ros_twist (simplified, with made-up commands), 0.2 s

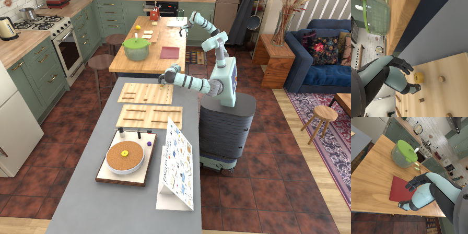R 497 -329 324, 0 0 -100, 98 -20 0, 37, tips 13 14 105, 20 64 106, 5 64 106. L 576 48 36, 26 43 -86, -86 51 0, 38, tips 13 -14 104, 20 -65 106, 5 -64 105. Base. Camera -37 1511 1089, 23 -70 -68, -95 -32 1

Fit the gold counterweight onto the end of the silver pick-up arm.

right_twist: {linear: {x: 0.000, y: 0.000, z: 0.000}, angular: {x: 0.00, y: 0.00, z: 0.00}}
right_gripper: {position: 0.038}
right_thumb: {thumb_x: 0.000, thumb_y: 0.000, thumb_z: 0.000}
right_index: {index_x: 0.000, index_y: 0.000, index_z: 0.000}
right_middle: {middle_x: 0.000, middle_y: 0.000, middle_z: 0.000}
left_twist: {linear: {x: -0.001, y: 0.002, z: -0.044}, angular: {x: -0.06, y: 0.00, z: 0.00}}
left_gripper: {position: 0.038}
left_thumb: {thumb_x: 0.000, thumb_y: 0.000, thumb_z: 0.000}
left_index: {index_x: 0.000, index_y: 0.000, index_z: 0.000}
left_middle: {middle_x: 0.000, middle_y: 0.000, middle_z: 0.000}
cmd_vel: {linear: {x: 0.000, y: 0.000}, angular: {z: 0.00}}
